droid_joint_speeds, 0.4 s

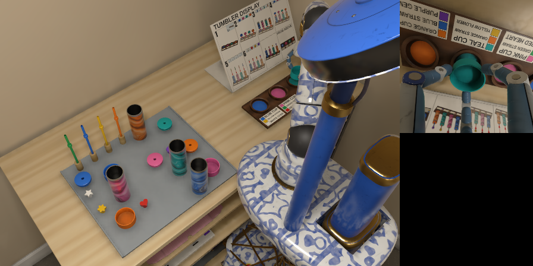R joints 48 45 -4 85 4 50 -128, 402 -415 934, 1 0 -100, 26 97 0, 58, tips 0 -36 146, 32 19 146, -32 18 146. Torso joints 593. Base. Camera -294 674 2084, 48 -38 -79, -64 -77 -2

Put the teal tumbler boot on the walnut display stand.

[-0.01, 0.13, 0.02, -0.01, 0.00, -0.12, 0.02, 0.70, 0.000, 0.001, 0.002, 0.001, -0.003, 0.000, 0.000, 0.000, 0.000, 0.000, 0.000, 0.000, 0.000]
